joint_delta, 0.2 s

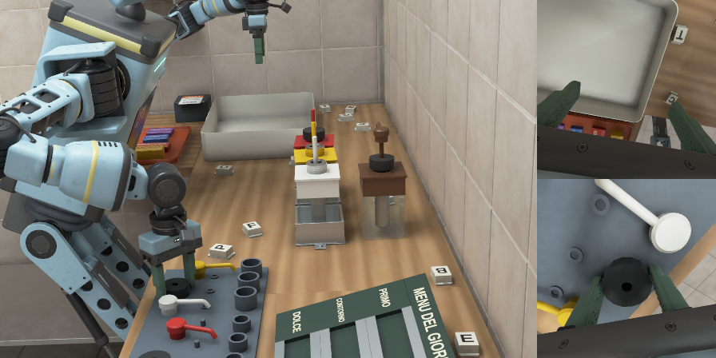R joints 116 113 -117 128 -107 71 -116, 235 -510 22, 0 0 -100, -72 -70 0, 57. L joints 125 78 -76 117 104 -111 41, 383 404 291, 0 0 -100, -2 -100 0, 110. Torso joints 424. Base. Camera 481 -1792 684, -4 94 -33, 100 2 -6

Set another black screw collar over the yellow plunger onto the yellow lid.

R500500500500500500500487 B500500500
